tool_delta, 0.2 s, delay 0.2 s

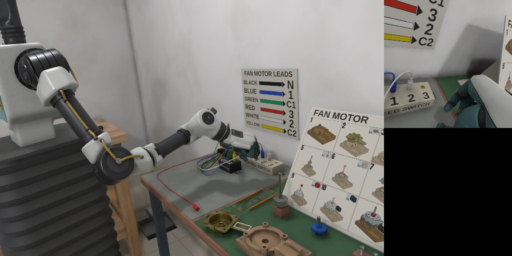R 160 390 956, 25 93 27, 96 -20 -21, 11, tips 15 29 124, 15 64 126, 7 45 71, -10 40 65, -22 39 58. Base. Camera 480, -3 26 96, 99 12 0

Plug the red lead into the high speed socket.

R446448470497472479499t500500500i500500500m500499502r500500501l500500501 B500500500
